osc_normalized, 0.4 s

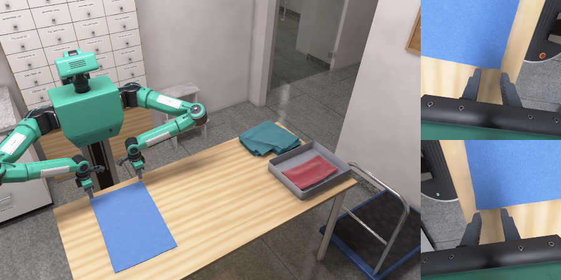R 342 -143 75, 0 0 -100, 100 0 0, 33. L 347 124 77, -1 1 -100, -100 0 1, 33. Base. Camera 1702 -224 1369, -67 40 -62, 52 85 -1

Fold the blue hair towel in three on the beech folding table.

[0.202, -0.005, 0.108, 0.000, 0.002, -0.012, 0.40, 0.223, -0.017, 0.107, 0.000, 0.000, -0.013, 0.41, 0.000, 0.000, 0.000]
